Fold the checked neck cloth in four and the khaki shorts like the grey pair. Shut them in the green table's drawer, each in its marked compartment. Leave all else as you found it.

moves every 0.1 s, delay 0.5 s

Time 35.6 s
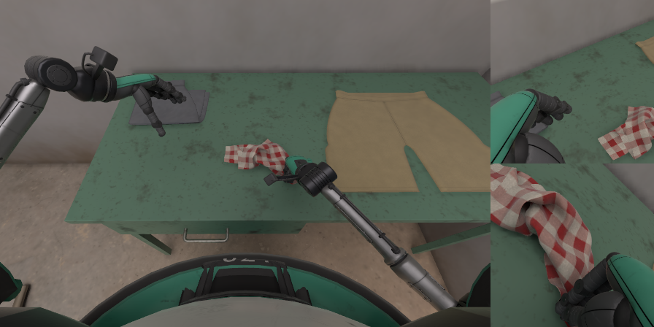C557 R536655333500600500496500600000t516547624i525548625m506544624r490543556l478542551e586600238 L455596347548587489477500403096t515512623i521394624m504394625r487393622l472396602e392578255 E500556

R499482502t499497500i499499499m501505501
R500483502t499496500i499502500m501506501r500498504l501499504
R500485502t499497500r500498506l501498506
R500488502t500510496i497494498m500499499r500499504l500499504
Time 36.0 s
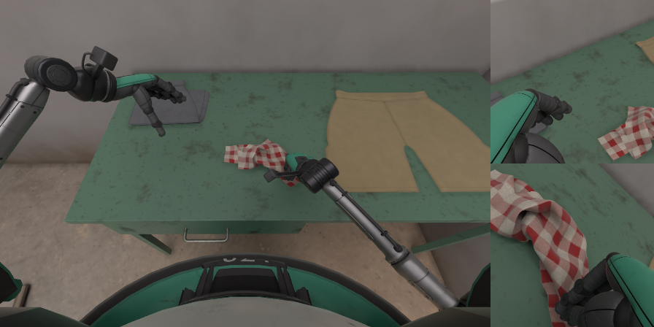C557 R536651333500600500496500600000t516547624i525548625m506544624r490543556l478542551e586599239 L455596347548587489477500403096t515512623i521394624m504394625r487393622l472396602e392578255 E500556

R500493501t500515494i497491497m499496498r500501497l500501498
Rt500507497i498494498m499500500r500500497l501501498
Rt499498500i499498499m500504502r500501497l501501498
Rm500504502r500500501l500500501
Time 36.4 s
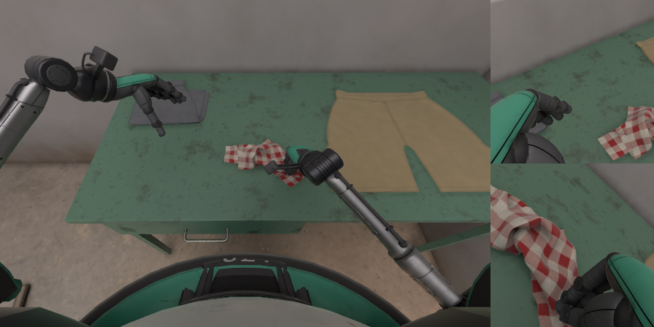C557 R536643334500600500496500600000t516545624i525551626m506546624r490543557l478541552e587599240 L455596347548587489477500403096t515512623i521394624m504394625r487393622l472396602e392578255 E500556

Rt500500499r500499502l500499502
Rr500499503
Rm499503501 L501500500t500497501i500503501m500503500r500503500l500502501
R500500500500499500500t500493500i501504500m499509502r500500502l500500502 L505500502500502500500t500492501i500508501m500509500r500509500l500506503
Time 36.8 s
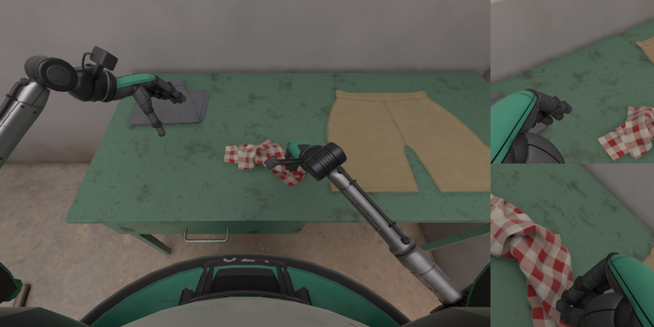C557 R535640335500600500496500600000t516547623i525552626m505546623r490542558l479541553e587599241 L455596347548587489477500403096t515512623i521394624m504394625r487393622l472396602e392578255 E500556

R501500499500498500500t500482501i502514501m500520503r500499503 L511501504501503502500t500488501i500511501m500512500r500512500l500508504
R501499499499497500500t500476501i501519501m499522502r500498504 L518502507502504503500t500488500i500512500m500512500r500512500
R502499499499496500500i500516500m501517500l500500502 L524503509502505504500t500489500i500511500m500512500r500512500l500505502
R502498500500495500500i498509499m501508499r500500502 L529505511502506506500t500488500i500511500m500512500r500512500l501507503
